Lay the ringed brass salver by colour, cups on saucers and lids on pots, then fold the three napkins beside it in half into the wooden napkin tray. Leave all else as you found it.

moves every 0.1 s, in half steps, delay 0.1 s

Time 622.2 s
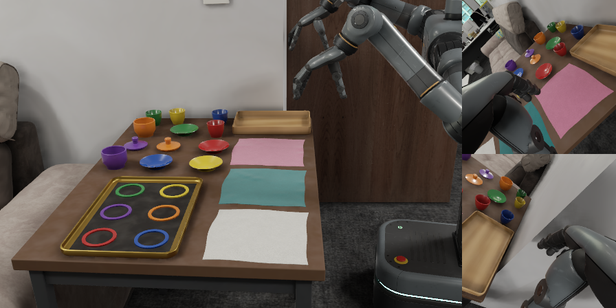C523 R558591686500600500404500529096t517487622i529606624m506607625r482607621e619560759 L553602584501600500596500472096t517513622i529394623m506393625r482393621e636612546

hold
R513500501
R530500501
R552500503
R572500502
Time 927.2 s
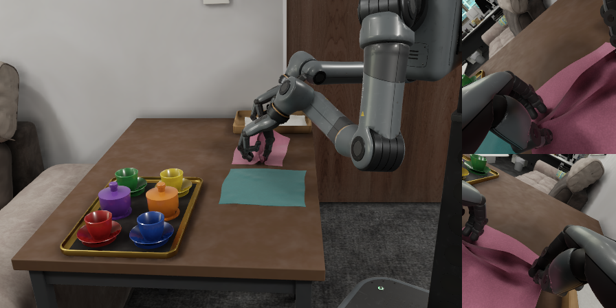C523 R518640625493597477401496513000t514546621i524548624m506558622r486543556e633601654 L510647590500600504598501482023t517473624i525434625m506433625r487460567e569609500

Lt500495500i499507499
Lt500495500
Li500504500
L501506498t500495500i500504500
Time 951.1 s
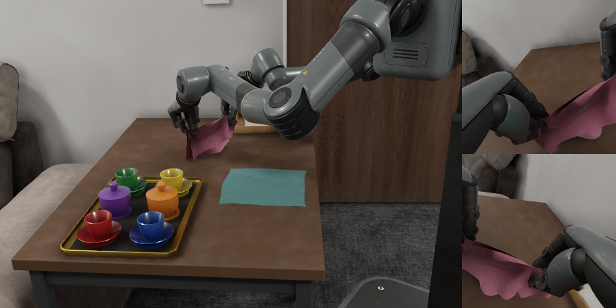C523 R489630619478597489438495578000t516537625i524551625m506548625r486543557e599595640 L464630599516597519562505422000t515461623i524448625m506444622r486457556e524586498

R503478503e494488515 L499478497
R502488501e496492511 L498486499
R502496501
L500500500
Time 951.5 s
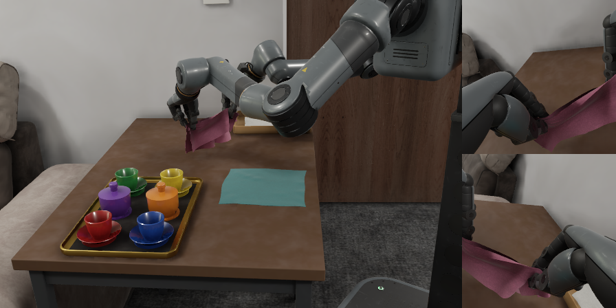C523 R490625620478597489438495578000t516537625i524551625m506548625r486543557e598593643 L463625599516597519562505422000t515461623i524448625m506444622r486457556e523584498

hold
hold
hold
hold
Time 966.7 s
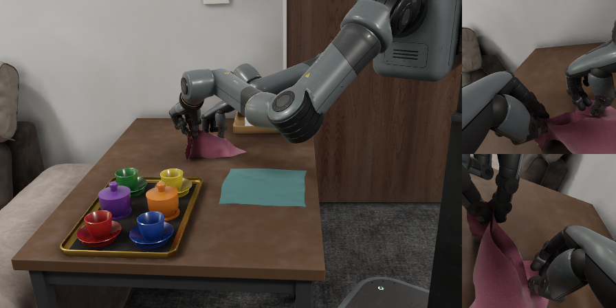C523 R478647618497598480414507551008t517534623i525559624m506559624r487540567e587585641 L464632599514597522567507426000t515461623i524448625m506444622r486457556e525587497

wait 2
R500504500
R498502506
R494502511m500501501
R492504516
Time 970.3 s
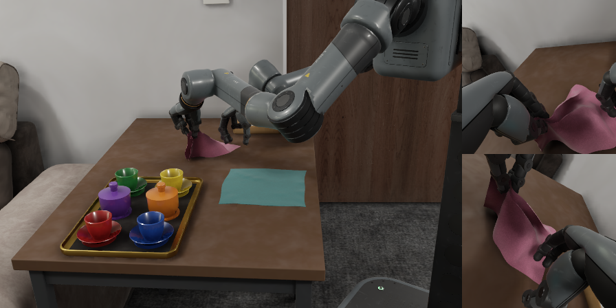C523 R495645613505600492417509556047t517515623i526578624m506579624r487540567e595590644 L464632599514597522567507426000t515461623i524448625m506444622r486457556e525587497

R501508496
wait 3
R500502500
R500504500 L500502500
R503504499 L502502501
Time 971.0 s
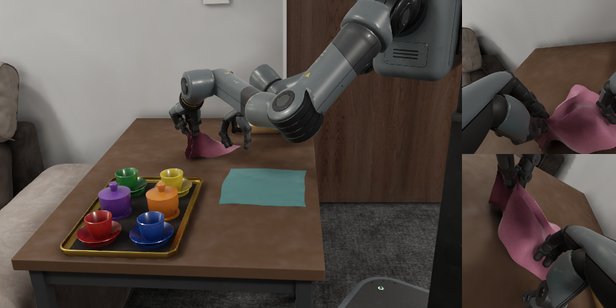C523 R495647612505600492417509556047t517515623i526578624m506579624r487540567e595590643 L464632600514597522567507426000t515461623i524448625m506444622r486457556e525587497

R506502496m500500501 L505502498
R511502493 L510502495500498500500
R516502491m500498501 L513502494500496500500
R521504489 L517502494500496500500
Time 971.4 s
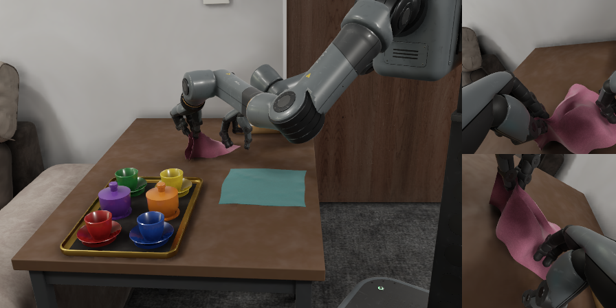C523 R496647611505600492417508556048t517515623i526578624m506581625r487540567e595591643 L465632599514597522567507426000t515461623i524448625m506444622r486457556e526588497

R524504488m500496500 L520502493500494500500
R527502485 L521502491500494500500
R528502483m500495499 L521504489500494500500
R528502483 L524502488500494500500
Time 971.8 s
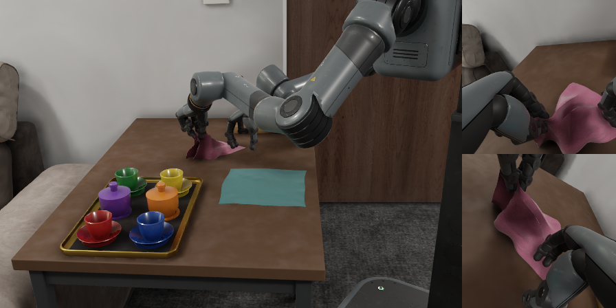C523 R501647609505600492417508556048t517515623i526578624m506580625r487540567e598593644 L469633597513597522570507429000t515461623i524448625m506444622r486457556e530589494

R527500485 L523502490500494500500
R526500486 L523502490500492500500
R525502486500502500500m500501500 L523502490500492500500
R525502484 L523502490500494500500
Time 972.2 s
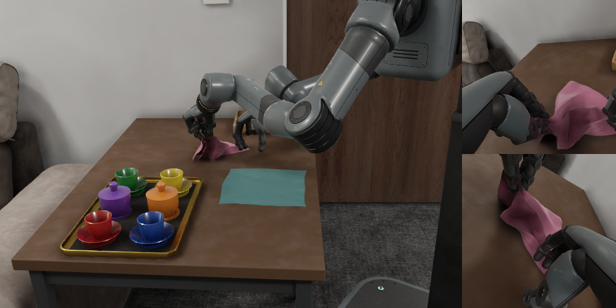C523 R508647605505600492417509556046t517515623i526578624m506577624r487540567e603596644 L475633595512597523574507433000t514461623i524448625m506444622r486457556e536592490

R526502482m500502500 L523502490498494499500
R528502483 L525504490498494499500
R527502485 L522504491500494500500
R526502486 L522502491500494500500
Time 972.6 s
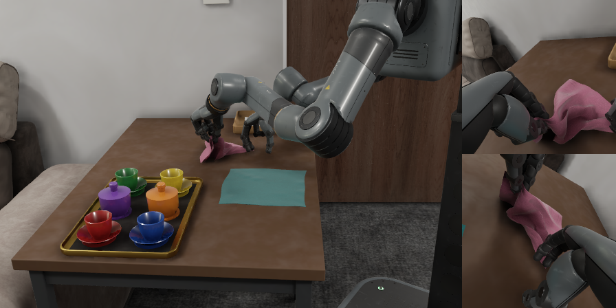C523 R513647601504600492418508556048t517515623i526578624m506580624r487540567e606598644 L480634592511597523577507437000t514461623i524448625m506444622r486457556e541593488

R525502486m500498500 L521502491500494500500
R522502487 L518502492500496500500
R517502489 L515502493500496500500
R512502492m500497500 L510502495
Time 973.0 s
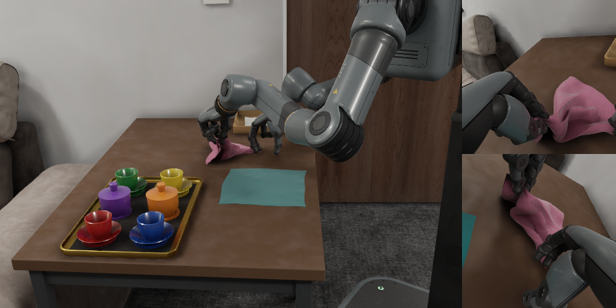C523 R518647599504600492418508556048t517515623i526578624m506580624r487540567e609599644 L484634591510597524580507440000t514461623i524448625m506444622r486457556e544594486

R506502496
hold
hold
R501488503 L498498499500502500500
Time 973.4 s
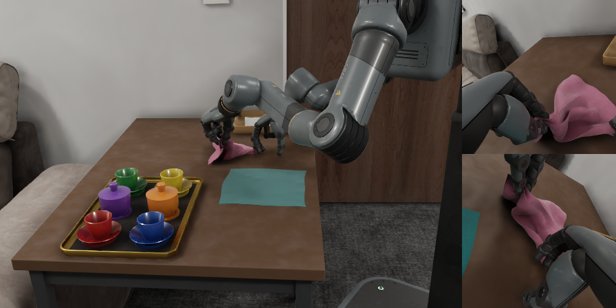C523 R519647598504600492418508556047t517515623i526578624m506579624r487540567e609600644 L485634590509597524580507441000t514461623i524448625m506444622r486457556e545595486

R499474508 L497498497501508498500
R491464518m500500501 L497496497503512497500
R483466528501498503500m500501500 L495496496503514497500
R473476539500496506500 L493498495503516497500
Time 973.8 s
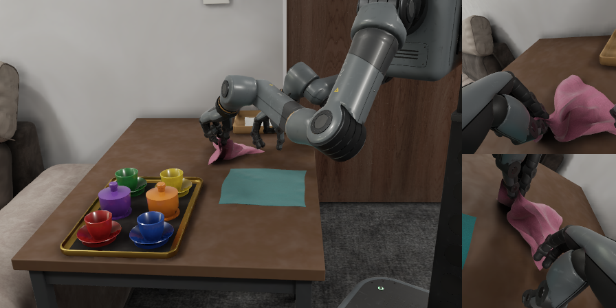C523 R519643600505600492418509556047t517515623i526578624m506577625r487540567e609599645 L485634590512596524577507437000t514461623i524448625m506444622r486457556e544593485

R464488544500496506500e493484523 L494498498503514497500
R459492546500498506500m500501500e490482522 L496496499503510499500
R457494546501498509500 L498496499501506498500
R454498538502498507500 L498498499501504498500
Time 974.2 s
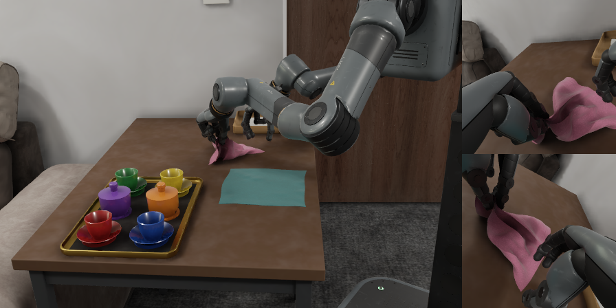C523 R511639609501600492416505554047t517515623i526578624m506578624r487540567e607596650 L484633589516596525570507429000t514461623i524448625m506444622r486457556e540589482

R453504527502498505500
R453508517
R458510510503500503500
R466508504
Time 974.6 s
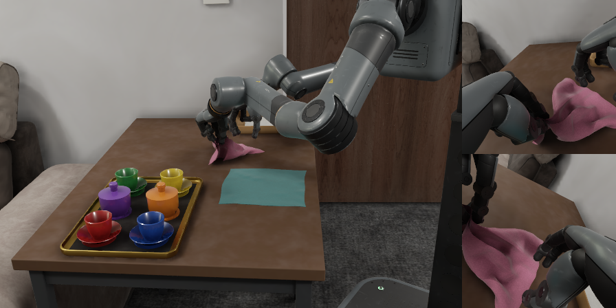C523 R501640615497600493415501553047t517515623i526578624m506579625r487540567e603593649 L483633589517595525569507428000t514461623i524448625m506444622r486457556e539588482

R476506502
R487504501502500501500
hold
hold
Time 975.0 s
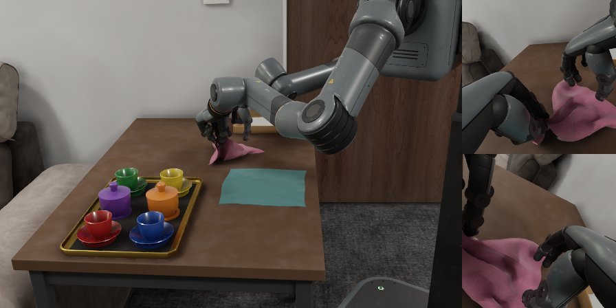C523 R495641616496600494415500553047t517515623i526578624m506579625r487540567e599592647 L483633589517595525569507428000t514461623i524448625m506444622r486457556e539588482

hold
R499510497499504502500
R496522494
R496526494500504500500
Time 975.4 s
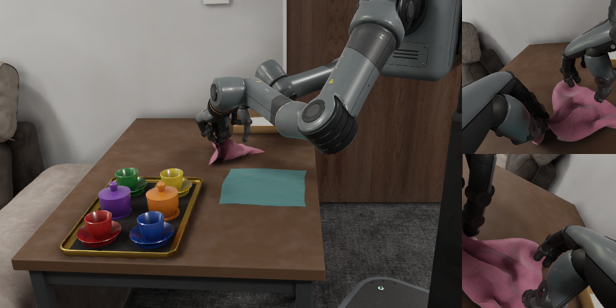C523 R495643615495600495416499554047t517515623i526578624m506579625r487540567e599592646 L483633589517595525569507428000t514461623i524448625m506444622r486457556e539588482

R497522497e495498496
R500514500
R500508500
R500504500
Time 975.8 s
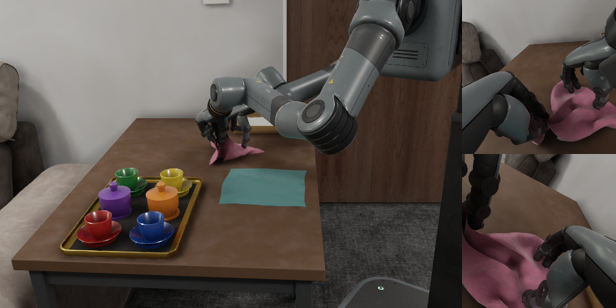C523 R494647615495600495417499555047t517515623i526578624m506579625r487540567e598592645 L483633589517595525569507428000t514461623i524448625m506444622r486457556e539588482

hold
hold
hold
R502502501
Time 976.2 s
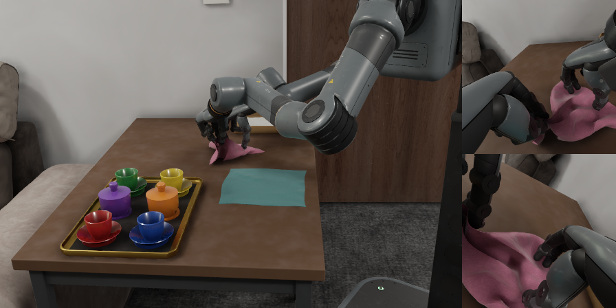C523 R494647615495600495417499555047t517515623i526578624m506579625r487540567e598592645 L483633589517595525569507428000t514461623i524448625m506444622r486457556e539588482

R500504500
R500504500
R500504500
hold
R501506498
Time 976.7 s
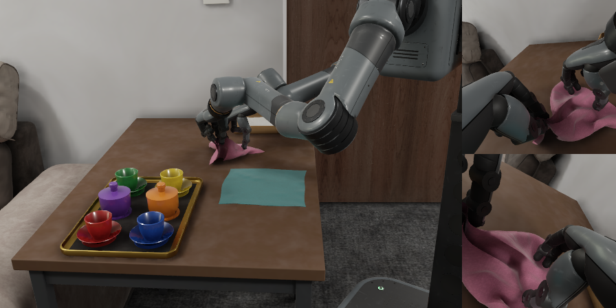C523 R494648615495600495417499555047t517515623i526578624m506578624r487540567e598593645 L483633589517595525569507428000t514461623i524448625m506444622r486457556e539588482

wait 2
Rt500504500i500497500m500497500
Rt500505500i500496500m500496500 L500500500
hold
Rt500505500i500496500m500496500
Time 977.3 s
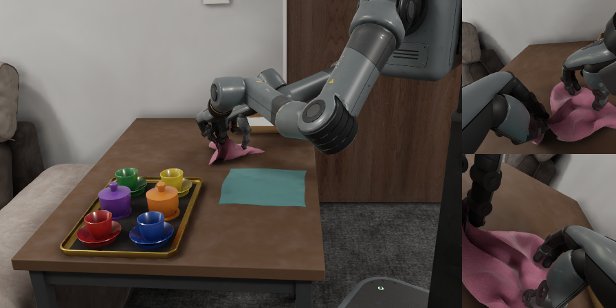C523 R494648615495600495417499555044t517516623i526575624m506577624r487540567e598593644 L484633589517595525569507428000t514461623i524448625m506444622r486457556e539588482

Rt500505500i500496500m500496500
Ri500496500m500495500
Rt500505500i500496500
Rt500505500i500496500m500495500
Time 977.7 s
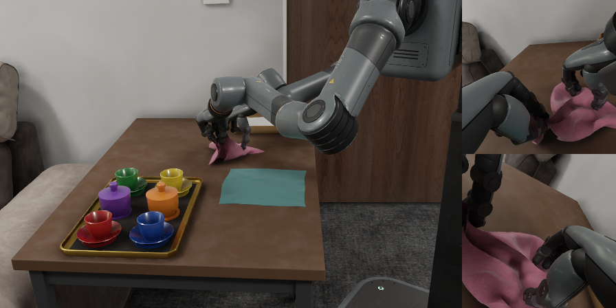C523 R494648615495600495417499555039t517518624i526571624m506575624r487540567e598593644 L484633589517595525569507428000t514461623i524448625m506444622r486457556e539588482

R500504500500500500500t500505500m500495500
Rt500506500i500496500m500495500
R499506502t500506500i500496500m500495500
Rt501507499m500495500
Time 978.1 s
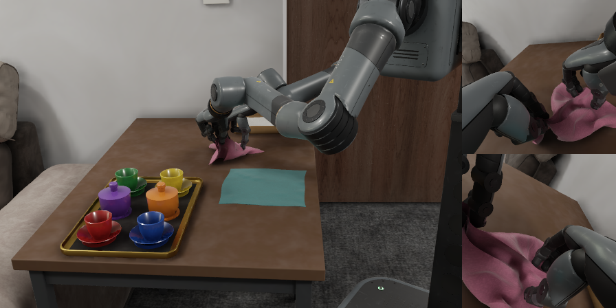C523 R494648614495600495417499555033t516520624i525567624m506570624r487540567e598593644 L484633589517595525569507428000t514461623i524448625m506444622r486457556e539588482

Rt501502499i500496500m500495500
Ri500496500m500495500
Rt500499500m500495500
Ri500496500m500495500
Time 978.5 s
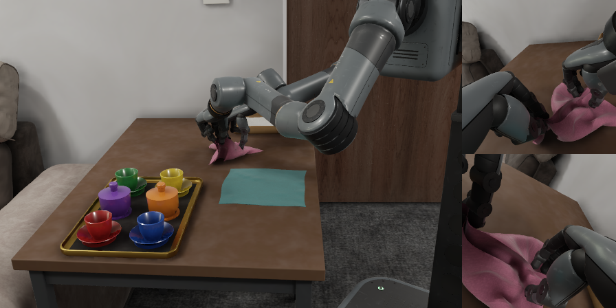C523 R493648615495600495417498555025t517522623i525562624m506566625r487540567e598592644 L483633589517595525569507428000t514461623i524448625m506444622r486457556e539588482

R504506500i500496500m500501500
Ri500496500m500501500
Ri500496500
Ri500496500
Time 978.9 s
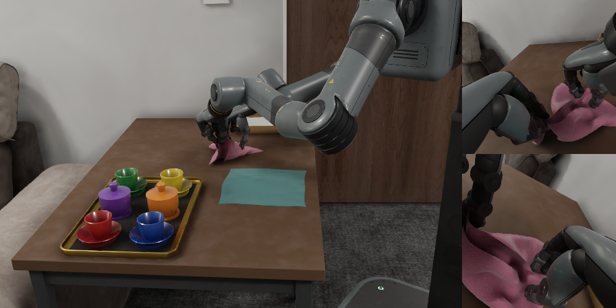C523 R494648615495600495417498555023t517522623i524558624m506566624r487540567e598593644 L483633589517595525569507428000t514461623i524448625m506444622r486457556e539588482

R502508501i500496500
Ri500495500
R502506501i500495500
Ri500495500
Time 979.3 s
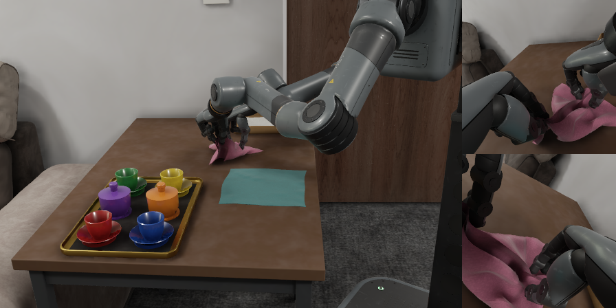C523 R494648615495600495417498555021t517523623i524553625m506566624r487540567e598593644 L484633589517595525569507428000t514461623i524448625m506444622r486457556e539588482

Rt500503500
Rt501512498i500495498m500495499r500500498
Rt502521495i499491496m500491497r500500497
R502508501t502525493i499489495m500488496
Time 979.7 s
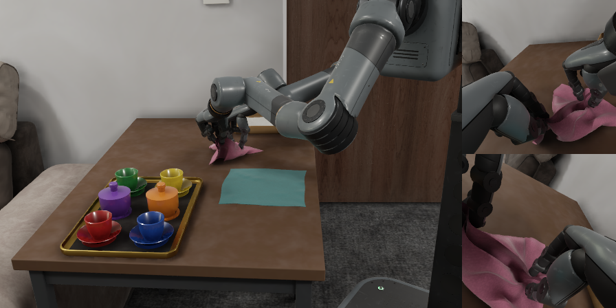C523 R494648615495600495417498555012t517528623i524548624m506565624r487541566e598593644 L484633589517595525569507428000t514461623i524448625m506444622r486457556e539588482

Ri499491496m500490496r500500497
Rt502518494i499489496m500494498r500500497
Rt503518494i499488495m500496499
Ri499487494r500500497
